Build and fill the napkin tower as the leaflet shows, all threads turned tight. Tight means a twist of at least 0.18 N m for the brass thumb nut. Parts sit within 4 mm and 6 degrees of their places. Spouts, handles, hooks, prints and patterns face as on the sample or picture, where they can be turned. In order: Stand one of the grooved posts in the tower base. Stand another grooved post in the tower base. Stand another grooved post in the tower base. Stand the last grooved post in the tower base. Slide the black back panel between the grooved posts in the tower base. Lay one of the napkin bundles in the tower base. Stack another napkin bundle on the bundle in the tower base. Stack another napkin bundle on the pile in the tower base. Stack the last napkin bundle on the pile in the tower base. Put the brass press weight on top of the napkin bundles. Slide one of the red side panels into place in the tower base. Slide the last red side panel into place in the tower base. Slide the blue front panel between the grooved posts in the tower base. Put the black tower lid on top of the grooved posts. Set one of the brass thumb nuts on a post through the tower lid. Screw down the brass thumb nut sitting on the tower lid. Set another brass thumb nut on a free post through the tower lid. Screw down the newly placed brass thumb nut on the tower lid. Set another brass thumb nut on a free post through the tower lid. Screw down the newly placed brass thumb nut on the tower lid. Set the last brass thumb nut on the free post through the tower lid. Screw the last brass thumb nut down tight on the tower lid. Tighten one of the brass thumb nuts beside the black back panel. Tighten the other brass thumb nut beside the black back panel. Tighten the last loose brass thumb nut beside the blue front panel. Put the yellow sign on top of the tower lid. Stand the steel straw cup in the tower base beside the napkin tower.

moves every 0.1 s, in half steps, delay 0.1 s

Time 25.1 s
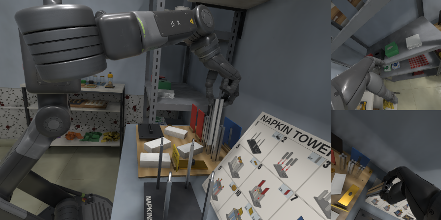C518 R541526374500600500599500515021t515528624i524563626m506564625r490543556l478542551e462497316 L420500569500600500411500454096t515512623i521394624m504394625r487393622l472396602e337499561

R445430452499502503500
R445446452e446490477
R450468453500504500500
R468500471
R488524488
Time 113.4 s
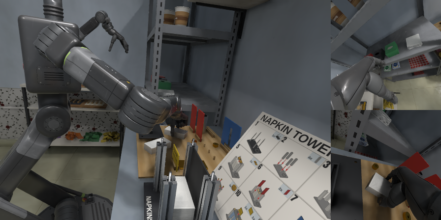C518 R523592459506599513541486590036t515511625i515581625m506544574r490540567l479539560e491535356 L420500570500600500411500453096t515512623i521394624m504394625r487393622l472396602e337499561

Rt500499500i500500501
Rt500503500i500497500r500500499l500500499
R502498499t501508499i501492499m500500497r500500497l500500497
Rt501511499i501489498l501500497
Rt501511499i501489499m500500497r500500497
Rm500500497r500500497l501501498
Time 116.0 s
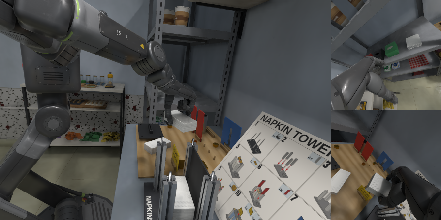C518 R518547383513599508585485550032t515513624i515576625m506545562r490543556l478542551e443483310 L420500569500600500411500454096t515512623i521394624m504394625r487393622l472396602e337499561

R497450399498522501500e413452505
R496450402500522500500e419464509
R495456400500524500500e424474509
R494464398501526502500
R496494406499528503500
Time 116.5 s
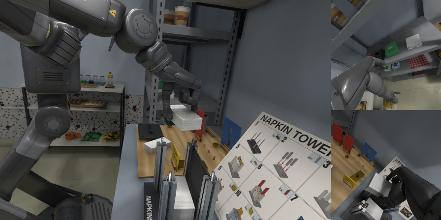C518 R516534354514599505595485529032t515513624i515576625m506545562r490543556l478542551e418471312 L420500569500600500411500453096t515512623i521394624m504394625r487393622l472396602e337499561

R497536426498528501500
R498560452498522501500
R500556478500514500500
R502538495
R503516501
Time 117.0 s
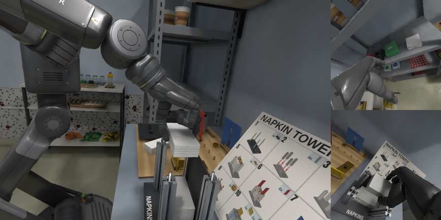C518 R515544342514599502598486513032t515513624i515576625m506545562r490543556l478542551e417471312 L420500569500600500411500453096t515512623i521394624m504394625r487393622l472396602e337499561

hold
hold
hold
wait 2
R502502504
hold
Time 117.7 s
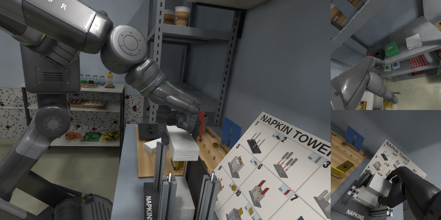C518 R515545342514599502598486513032t515513624i515576625m506545562r490543556l478542551e417471312 L420500569500600500411500454096t515512623i521394624m504394625r487393622l472396602e337499561

hold
R503498501500502500500
hold
hold
hold
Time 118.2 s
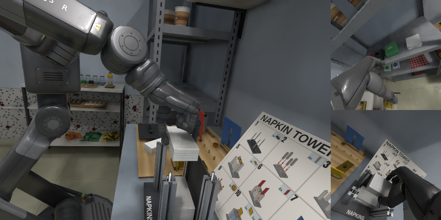C518 R515545342514599502598486512032t515513624i515576625m506545562r490543556l478542551e418472312 L420500569500600500411500453096t515512623i521394624m504394625r487393622l472396602e337499561

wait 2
R505514502501498497500
R508530503500498496500
R506550504
R504564503
R503572501
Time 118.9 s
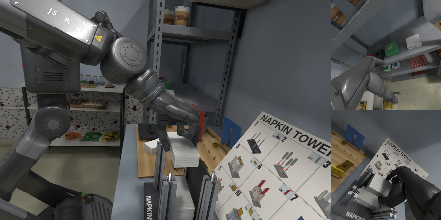C518 R516551343516599502598484513032t515513624i515576625m506545562r490543556l478542551e419476310 L420500569500600500411500454096t515512623i521394624m504394625r487393622l472396602e337499561

R503572501
R501572502
R501568502
R500552500
R501538502
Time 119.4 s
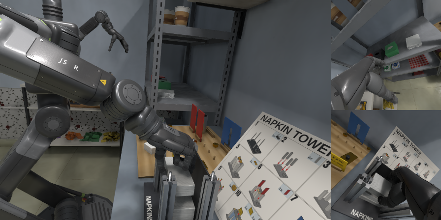C518 R516571343516599502598483513032t515513624i515576625m506545562r490543556l478542551e424491307 L420500569500600500411500454096t515512623i521394624m504394625r487393622l472396602e337499561

R501524502t502511499
R502516499t501508499i500493499
Rt500503500i500498500
Rt499499500i500501500
Rt499499500
